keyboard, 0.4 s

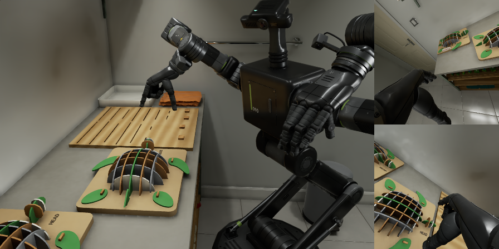R -101 329 978, -6 100 0, -98 -6 16, 68, tips 15 -10 123, 15 103 125, 6 44 74, -10 40 66, -21 39 59. L 232 253 542, 0 100 0, 90 0 43, 96, tips 15 12 123, 21 -106 124, 4 -106 125, -13 -107 122, -28 -104 102. Base. Camera 1362, 0 38 93, 100 1 0

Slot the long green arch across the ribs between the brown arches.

R> d1 w1 z2
